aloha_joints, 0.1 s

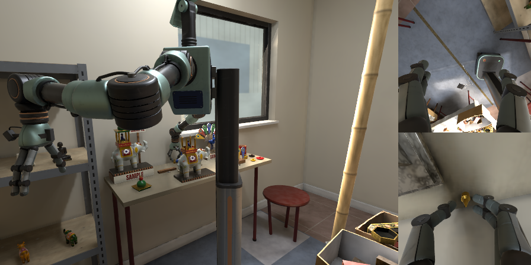R joints -13 54 51 61 -47 -58, 272 -717 41, 9 -19 -98, 90 45 0, 30, tips 0 -24 145, 12 23 147, -12 23 146. L joints 1 72 113 -107 97 -68, 405 448 339, 1 0 -100, 0 -100 0, 126, tips 0 75 145, 12 -74 147, -12 -74 147. Torso joints 887. Base. Camera -54 976 550, 7 -98 -17, -100 -7 -2
[0.011, 1.250, 1.979, -1.861, 1.696, -1.179, 1.00, 0.000, 0.075, 0.145, 0.012, -0.074, 0.147, -0.012, -0.074, 0.147, -0.227, 0.937, 0.899, 1.064, -0.821, -1.019, 0.24, 0.000, -0.024, 0.145, 0.012, 0.023, 0.147, -0.012, 0.023, 0.146, 0.887, 0.000, 0.000, 0.000]

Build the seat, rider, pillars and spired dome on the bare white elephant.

[0.008, 1.254, 1.979, -1.859, 1.693, -1.179, 1.00, 0.000, 0.075, 0.145, 0.012, -0.074, 0.147, -0.012, -0.074, 0.147, -0.150, 0.883, 0.799, 1.029, -0.801, -1.086, 0.24, 0.000, -0.024, 0.145, 0.012, 0.023, 0.147, -0.012, 0.023, 0.146, 0.887, 0.000, 0.000, 0.000]
